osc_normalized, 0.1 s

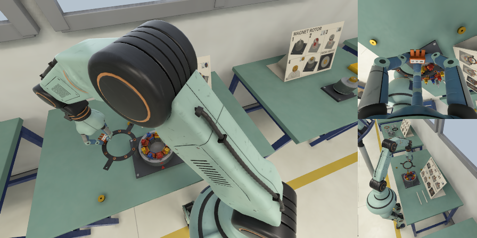R 385 372 167, -9 -10 -99, 43 -90 5, 19, tips 0 -24 146, 20 13 145, -4 2 145. Base. Camera 36 187 698, 53 -18 -83, -32 -95 0

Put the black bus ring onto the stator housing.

[0.011, -0.177, -0.002, -0.007, 0.021, -0.236, 0.94, 0.000, 0.000, 0.000, 0.000, 0.000, 0.000, 0.000, 0.000, 0.000, 0.000, 0.000, 0.000]
